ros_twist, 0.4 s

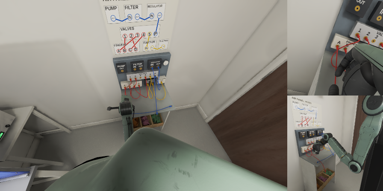R 393 -392 935, 27 0 -96, 37 -92 10, 11, tips 22 35 128, 23 78 130, 8 52 89, -13 48 79. Base. Head -65 52. Camera 61 -69 1625, 26 -56 -79, -91 -42 0

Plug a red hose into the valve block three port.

twist: {linear: {x: -0.072, y: 0.138, z: -0.031}, angular: {x: -0.42, y: 0.47, z: 1.28}}
gripper: {position: 0.011}
thumb: {thumb_x: 0.000, thumb_y: 0.000, thumb_z: 0.000}
index: {index_x: 0.000, index_y: 0.000, index_z: 0.000}
middle: {middle_x: 0.000, middle_y: 0.000, middle_z: 0.000}
ring: {ring_x: 0.000, ring_y: 0.000, ring_z: 0.000}
cmd_vel: {linear: {x: 0.000, y: 0.000}, angular: {z: 0.000}}
head: {pan: 0.00, tilt: 0.00}
